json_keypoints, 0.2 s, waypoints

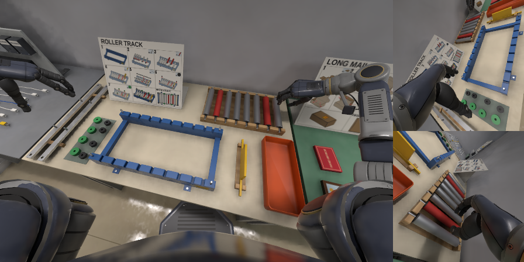R 546 -394 123, 32 11 -94, 22 96 19, 34, tips 15 22 124, 24 71 126, 6 71 125, -10 40 66, -21 39 59. L 414 448 264, 0 0 -100, -58 82 0, 96, tips 15 12 123, 21 -106 124, 4 -106 125, -13 -107 122, -28 -104 102. Base. Head 0 56. Camera 104 0 558, 56 0 -83, 0 -100 0
{"right": {"points": [507.8, -407.6, 235.6, 540.5, -419.7, 117.7, 552.4, -368.5, 127.9], "thumb": [15.2, 22.3, 124.3], "index": [23.5, 70.8, 125.8], "middle": [6.0, 70.9, 125.3], "ring": [-9.9, 39.9, 66.2], "little": [-20.8, 39.1, 59.3]}, "left": {"points": [413.8, 448.2, 383.7, 380.2, 495.6, 263.7, 447.2, 400.9, 263.6], "thumb": [15.1, 12.0, 123.1], "index": [21.1, -105.7, 124.2], "middle": [4.0, -106.2, 125.3], "ring": [-12.5, -106.9, 121.5], "little": [-28.1, -104.4, 102.2]}, "base": [0.0, 0.0, 0.000], "head": [0.001, 0.978]}

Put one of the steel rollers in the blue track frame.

{"right": {"points": [526.2, -417.4, 205.0, 560.8, -429.8, 87.7, 572.1, -378.3, 97.9], "thumb": [15.1, 22.6, 124.6], "index": [23.5, 71.0, 125.8], "middle": [5.9, 71.1, 125.3], "ring": [-10.0, 40.0, 65.9], "little": [-20.5, 39.1, 59.2]}, "left": {"points": [413.4, 448.3, 384.3, 379.1, 495.1, 264.3, 447.6, 401.5, 264.3]}, "base": [0.1, 0.0, 0.000], "head": [0.002, 0.978]}
